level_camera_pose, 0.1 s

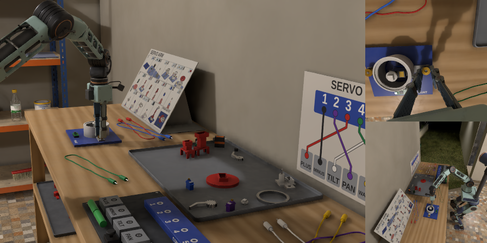R -304 491 1708, 0 100 -1, 57 -1 -82, 25. Base. Camera 540, 0 25 97, 100 -1 0
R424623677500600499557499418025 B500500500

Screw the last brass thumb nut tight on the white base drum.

R424623677499600499548499412022
